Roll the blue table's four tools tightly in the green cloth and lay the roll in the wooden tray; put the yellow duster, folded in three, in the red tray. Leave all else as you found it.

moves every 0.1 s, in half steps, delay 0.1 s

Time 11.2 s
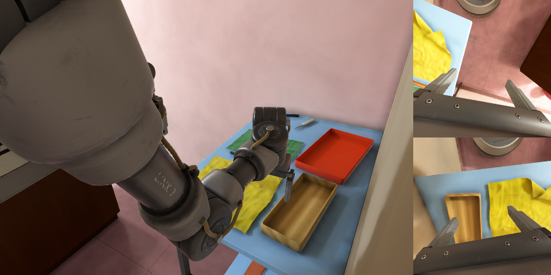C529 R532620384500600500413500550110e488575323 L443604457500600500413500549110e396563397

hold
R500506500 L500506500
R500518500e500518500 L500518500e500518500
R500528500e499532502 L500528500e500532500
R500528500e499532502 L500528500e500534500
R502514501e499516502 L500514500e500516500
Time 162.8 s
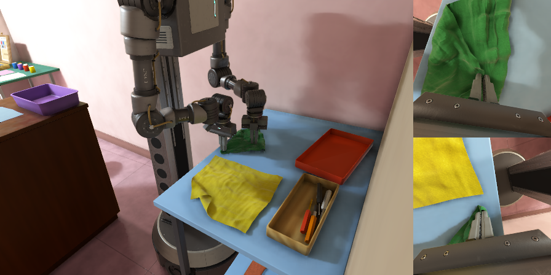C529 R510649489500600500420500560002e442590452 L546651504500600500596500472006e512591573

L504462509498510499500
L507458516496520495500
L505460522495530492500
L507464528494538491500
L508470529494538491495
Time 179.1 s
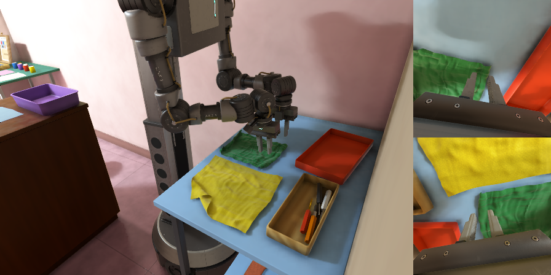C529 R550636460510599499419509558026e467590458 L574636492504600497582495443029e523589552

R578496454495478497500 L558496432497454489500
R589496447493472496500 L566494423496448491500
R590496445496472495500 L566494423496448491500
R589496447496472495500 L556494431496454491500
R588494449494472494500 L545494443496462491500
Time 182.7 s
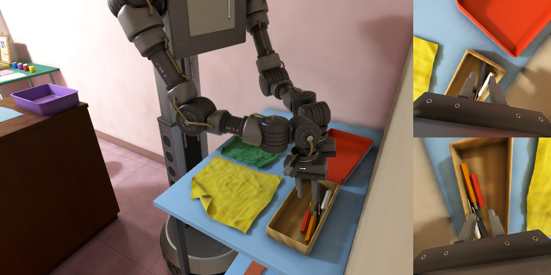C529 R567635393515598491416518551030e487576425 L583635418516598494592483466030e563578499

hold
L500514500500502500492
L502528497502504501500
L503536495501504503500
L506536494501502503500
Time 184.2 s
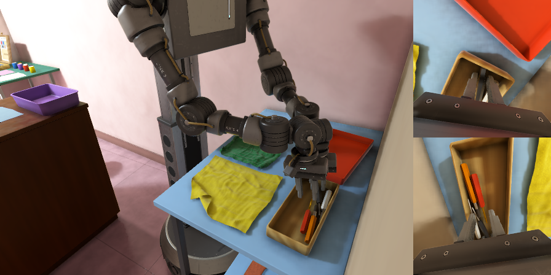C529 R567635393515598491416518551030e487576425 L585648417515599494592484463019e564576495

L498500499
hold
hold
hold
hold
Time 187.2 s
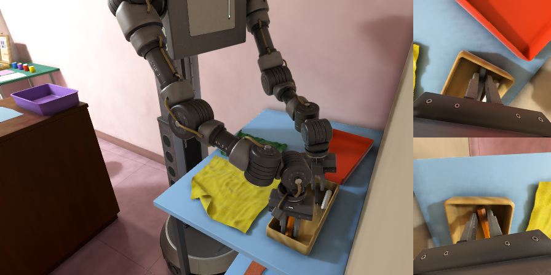C529 R549649374504600498410505543021e484572411 L585648417515599494592484463016e564576495

hold
hold
hold
L499486502
L500470500
L500456500
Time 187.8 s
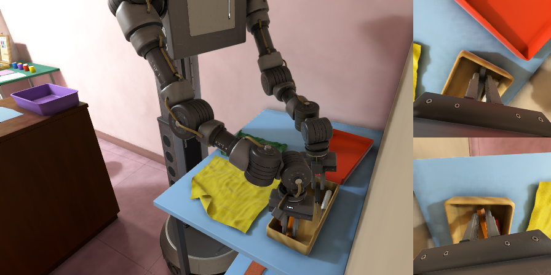C529 R549649373504600498410505543016e484572411 L585646417515599494592484463016e564576495

L498452503500502500500
L491458523
R499496502 L484468549501504503500
R499484502 L473484578502508504500
R501468503 L465496598502510504500
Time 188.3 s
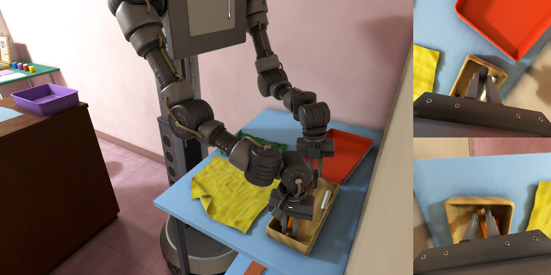C529 R549648373505600498410505543016e484572412 L582636426513599494591486460016e560582506

R502456504 L463504609501512503500
R500452507 L462504611501512503500
R495458527500502500500 L462504611501512503500
R491468553500504500500 L462504608498512503500
R485482582502508501500 L462504608498512503500
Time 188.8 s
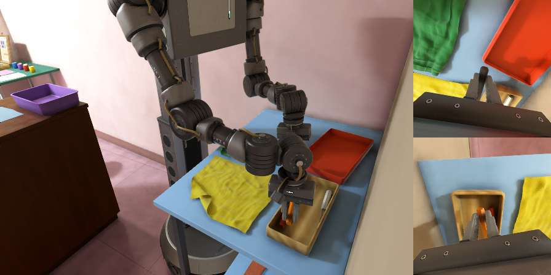C529 R548637378505600497410506544016e483575416 L573636452510599492586487451016e551589528

R481494603501508503500 L463502609499510502500
R479502614501508503500 L463502609502510501500
R481504615502508501500 L463504606505512503500
R480504612502510501500 L464510605507512507500
R480502612502510501500 L464514605511510509500
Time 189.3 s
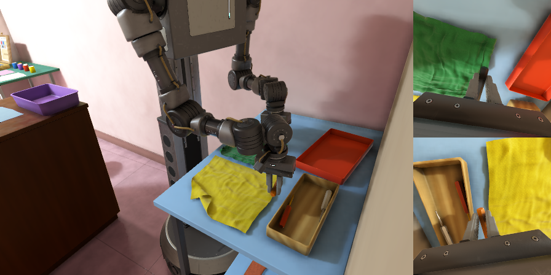C529 R543636408503600497414504551016e475586443 L562637483505600493580491441016e532589559

R479502614503508499500 L464514600512508507500
R480502612503508499500 L468514591510506506500
R480504612501508498500 L476512574507504504500
R480504612500510496500 L482508552
R477510613501510494500 L490504527
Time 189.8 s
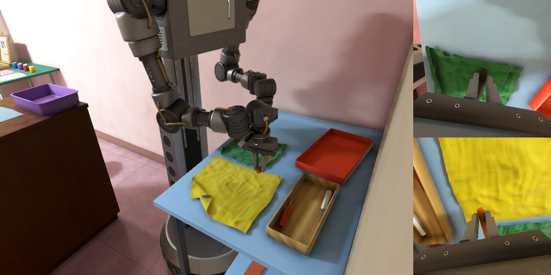C529 R538637435504600497418505557016e466589456 L555640504500600499578499437016e521583572

R480512610503508495500 L496502510
R481516603504506498500
R483516596504504500500
R488512577503502502500
R490508555
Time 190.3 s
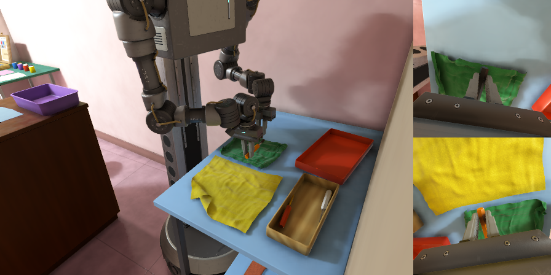C529 R532640463507600499422506563016e454590459 L554641506500600500578500437016e520582575

R494506529502500501500
R499502509502500501500
hold
hold
R501514503500500504500 L497512493
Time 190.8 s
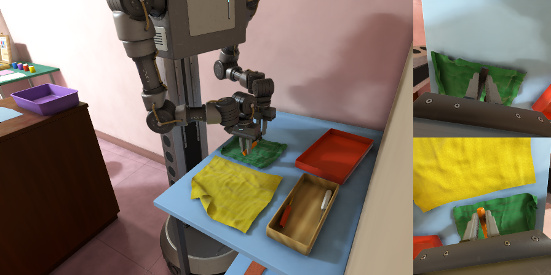C529 R532641468506600500422505563016e454590460 L554641506500600500578500437016e520582575

R502526508500500507500 L496524488
R502534508500500507500 L497532486
R500534507501500506500 L497534489
R500528504 L497530493
R499522502502500501510 L498522499500500500510
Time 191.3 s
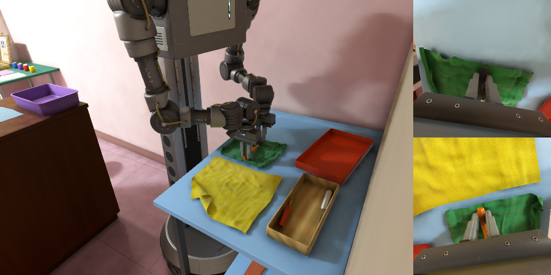C529 R532648470500600500422500563016e457590457 L553648504500600500578500437016e527583576

R498512499500500500508 L498512499500500500508
R500504500 L500504500
hold
hold
hold
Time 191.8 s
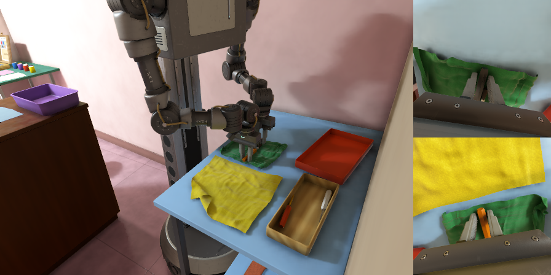C529 R532651470500600500422500563024e458590456 L553650503500600500578500437024e530583576

hold
hold
R499470497500500496506 L502466497498500499506
R502440489500498488500 L506436487495500497500
R507430462498498485500 L513430456491498495500
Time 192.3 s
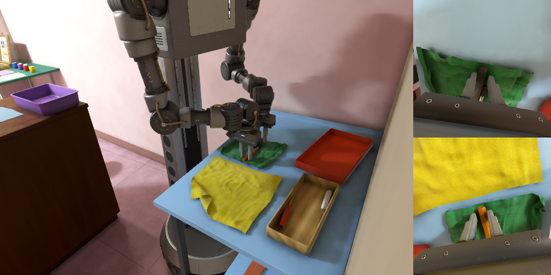C529 R532644469504600500422503563029e455590458 L554644502501600498578498437030e526583575

R511440429497496486500 L525444421491496492500
R517464404497496493500 L536468393491496492500
R520488390498496503500 L542490385493498493500
R521498386498494508500 L543498384494498494500
R518500387498494511500 L542498382496496495500
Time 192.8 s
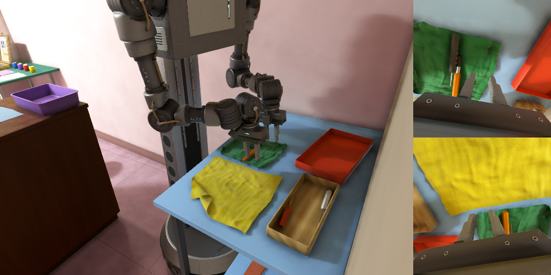C529 R536636445508600499420507559030e459590461 L563636476508599491579488440030e538590555

R518498387498496508500 L539498383498496496500
R519498385498496503500 L537498382499496497500
R518500387500496504500 L539498383499496497500
R518500387500496504500 L539498383499496497500
R518498387500494504500 L541500384498496496500
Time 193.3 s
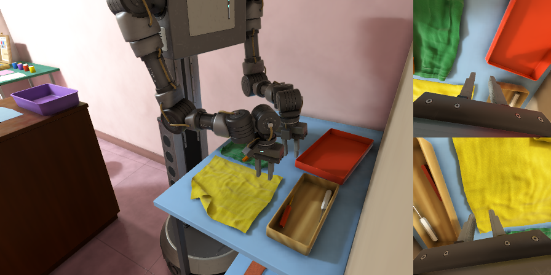C529 R541636418502600499417503556030e471588452 L573636448511599491581486443030e550590531

R518498387501494503500 L539498383498498496500
R517500388501496503500 L540498386497498493500
R517500393499496502500 L539498388497496493500
R513498410499496502500 L533498405496496495500
R510498434 L522498429495498497500
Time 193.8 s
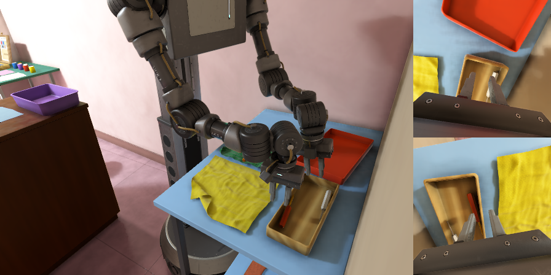C529 R545636389500600500415500552030e482581431 L583636418516598490582481446030e563580502

R507498466 L512498465
R501498491
hold
hold
hold
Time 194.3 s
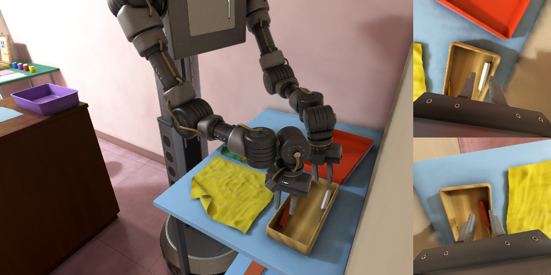C529 R546636383500600500415500552030e484577423 L586635411517598489582479446030e566575494

hold
hold
R500500500 L500500500
hold
hold
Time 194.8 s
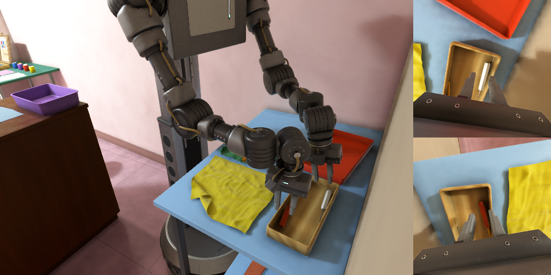C529 R546636383500600500415500552030e484577423 L586636411517598488582479446030e566575494

R499514497500500500496 L509508505502506501500
R500530496 L519518512502510504500
R502538497 L526524516502512504500
R502538497 L527526514502512504500
R501532498 L521530511
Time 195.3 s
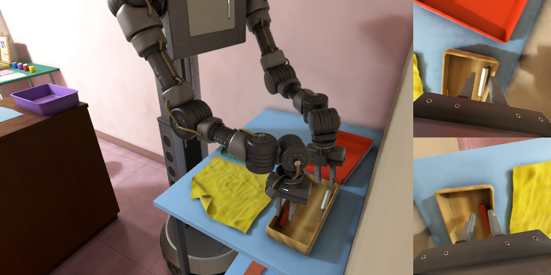C529 R547642382500600500415500552026e483577420 L590640413514598489578482440030e567575494

R500530500501500498500 L513532506
R501532498 L506532499
R504534498 L506526494
R506536494 L503518495
R509540494 L499510497
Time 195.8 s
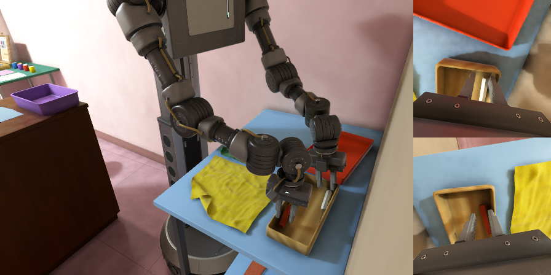C529 R547643382498600501414498552028e485574417 L591646415514598489577482439030e569573494

R509542494 L496508500
R509546494496500495472 L496508500
L496510500
R505508491502500501500 L508508491
R496510495502500504514
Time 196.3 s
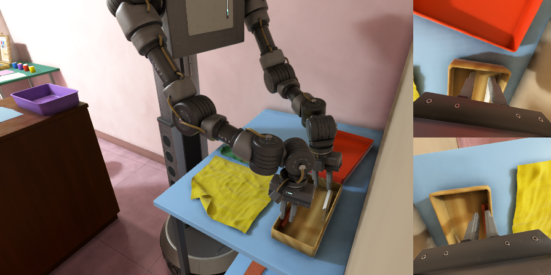C529 R549643381498600502414497552007e487573416 L589647417514598489577482439030e568575495

hold
R497502498 L496504500
hold
L498504503
hold
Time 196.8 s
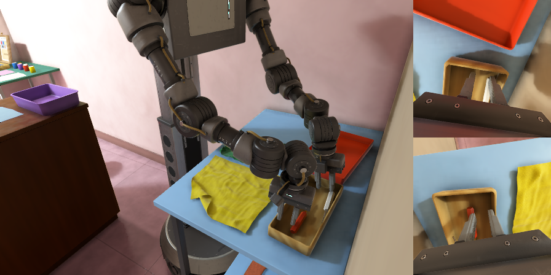C529 R548644381497600503415496552028e487573416 L591647415514598489577482439030e569574495

hold
R502500501 L501504503
hold
hold
L502504501
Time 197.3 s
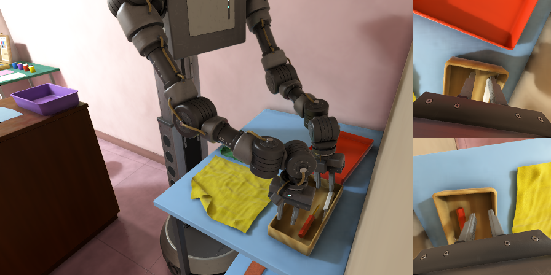C529 R548644381496600503414496552028e487573416 L591647415514598489577482439030e569574495

hold
hold
hold
hold
hold
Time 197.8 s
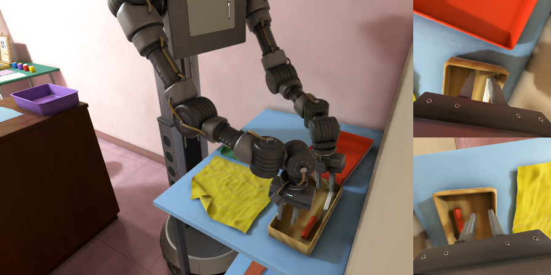C529 R548644381496600503414496552028e487573416 L591647415514598489577482439030e569574495

hold
hold
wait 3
R508488495498502496495 L501490503
R515478491495506492500 L500476500
R526482481491512488500 L498468492500496500500
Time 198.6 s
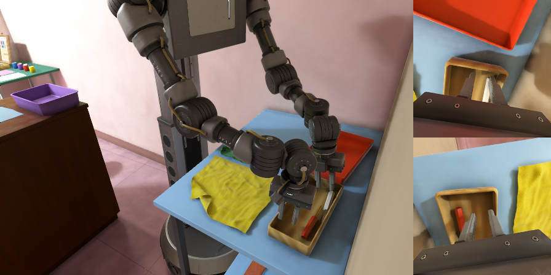C529 R549642380498600502415498553023e487573416 L591646415514598489577482439030e569575495

R535492474487516483500 L493474481502492501500
R536498473485516482500 L490484475502490501500
R531500477489514484500 L489492472500492500500
R518500485492510490500 L494498482
L499500494500498500500
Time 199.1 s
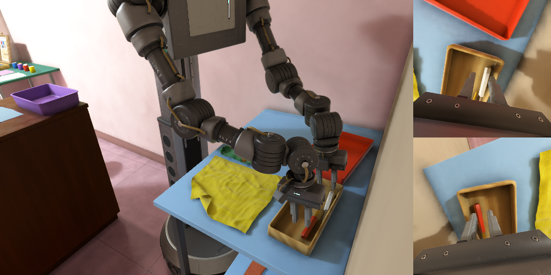C529 R557641374512599490424515563023e485573415 L589641410514599490581483444030e567572490

hold
hold
R500500500
hold
L498500499
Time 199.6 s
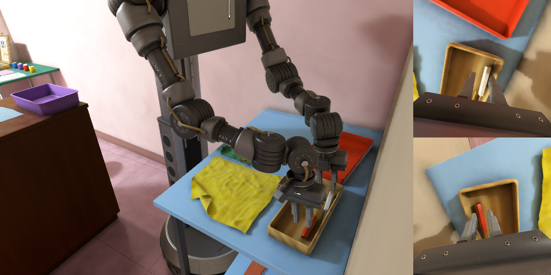C529 R557641374512599490424516563023e485574415 L589641410514599490581483444030e567572490

hold
hold
hold
R504510498 L505502503500504500500
R508520495 L512504507500510500500
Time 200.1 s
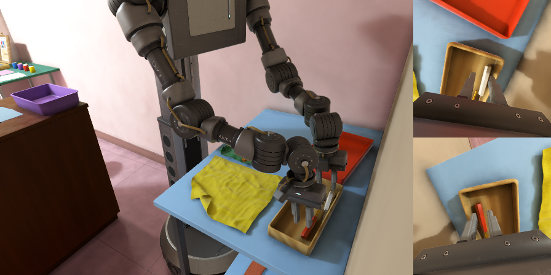C529 R558641374512599490424516563023e485574415 L589641410514599490581483444030e567572490

R509522494 L515506509500512500500
R509522494 L514506511500510500500
R506522494 L514506511500510500500
R502524497 L514504508500510500500
R501520498 L507502504
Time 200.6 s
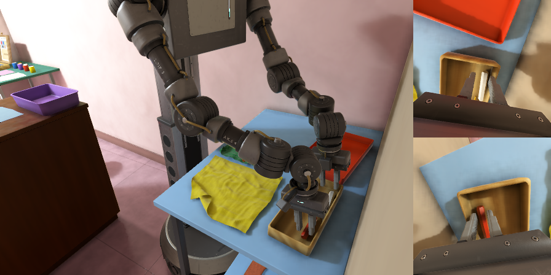C529 R560648372512599490424516563023e488570412 L593642413513599489575483436030e570572492

R501516498500502500500 L502500501
hold
R500502500 L500500500
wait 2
R500500500500500500477
L500502500
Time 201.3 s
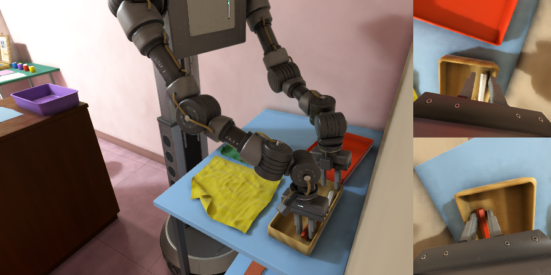C529 R560649372512599490424516564023e490569411 L593643413513599489574483435030e570572492

L501508498
L504514498
L504516498
L501516498
L501516498
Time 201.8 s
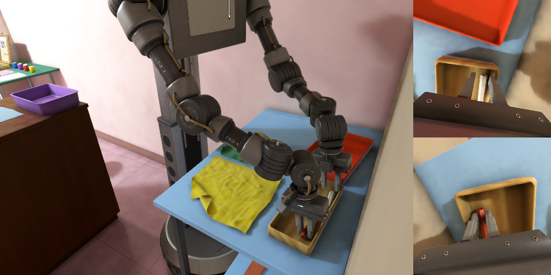C529 R560649372512599490424516564016e489569412 L594646412513599489574483435030e571571491

R500498500 L500516500
R497486501
R495472504 L500504500
R494460506
R493454507
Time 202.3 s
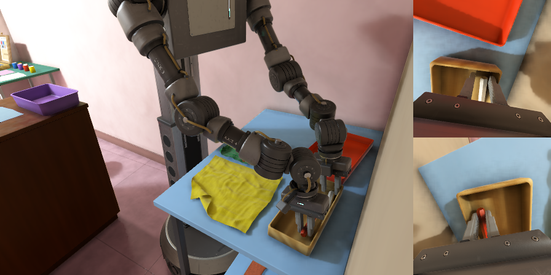C529 R559647372512599490424516564016e488571412 L594648412513599489574483435030e571570490

R494454506 L498500503
R494462506 L495500504
R498476503 L493502507
L490502508
L488504509
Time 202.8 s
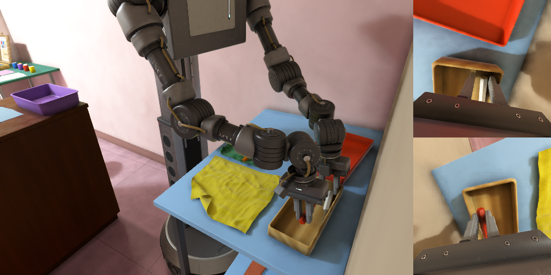C529 R558636374512599490424516564016e485574415 L593648413513599489574483435030e571571491

L489502507
L494502506
hold
hold
hold
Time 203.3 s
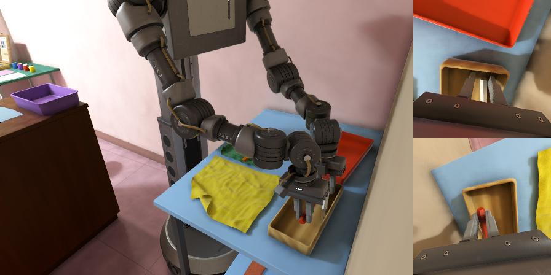C529 R558636374512599490424516564016e485573415 L591649415513599489574483435030e570573493

hold
hold
R499498502
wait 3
L495500492500490500497
L493500484502482501500
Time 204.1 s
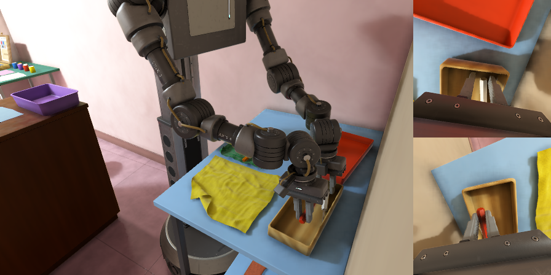C529 R558636374512599490424516564016e485574415 L591649414513599489574483435030e570573493

L491498480501478503500
L493498481501476503500
L492500483503476502500
L493500484503480502500
L496498488502488501500
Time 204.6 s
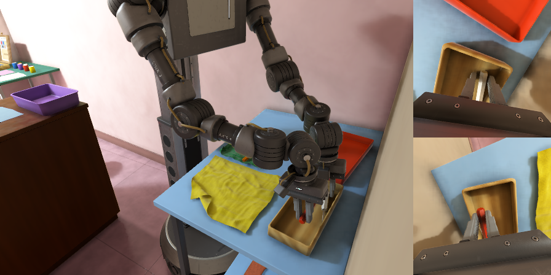C529 R558636374512599490424516564016e485574415 L589649410513599494587486452027e566567483

hold
hold
L499500502498500499473
hold
L500500500
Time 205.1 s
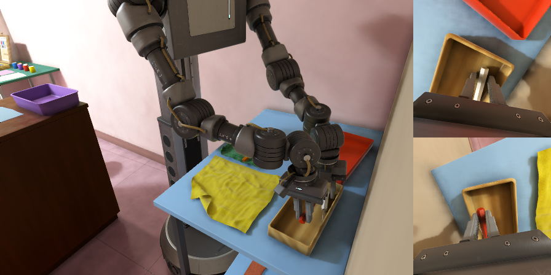C529 R558636374512599490424516564016e485574415 L589649409513599494588486456027e566567483

hold
hold
hold
hold
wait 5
R494486494 L499486502496500500500
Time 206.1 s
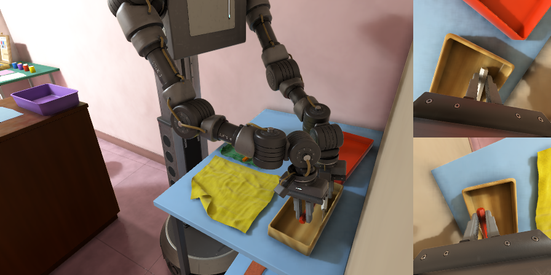C529 R558636374512599490424516564016e485574415 L589649408513599494588486456016e566567483

R490472489 L499472502492500498500
R488466488 L498460503
R492472490 L498454508
R495484492 L489462529505502503500
R497494501 L483476555509504505500
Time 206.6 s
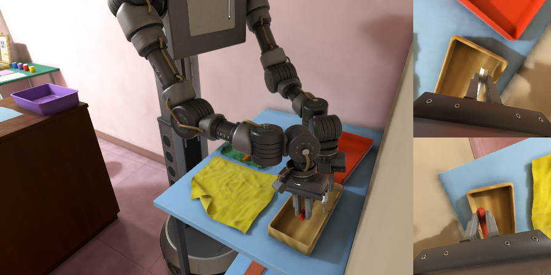C529 R556630372512599490424516564016e485574416 L588641409514599490588483456016e566572489

R495500527 L476490581509504505500
R490502558502500501500 L469496600506506506500
R486504588503500502500 L466500613502508504500
R483506604502500504500 L466502613501510503500
R480508612504498505500 L465502610501508503500
